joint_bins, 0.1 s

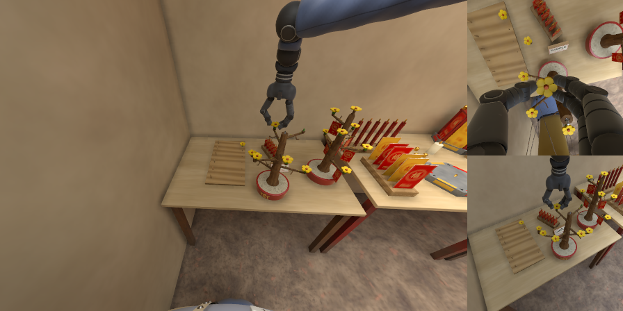R joints 130 27 -124 101 -70 31 -93, 776 -154 367, 0 0 -100, -32 -95 0, 27, tips 0 -26 176, 15 24 178, -15 25 177. Torso joints 556. Base. Head 3 41. Camera 140 0 720, 75 4 -66, 5 -100 0

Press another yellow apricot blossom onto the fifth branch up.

127 128 128 128 128 127 128 21 128 128 128 128 128 128 128 128 128 128 128 128 128 128 128
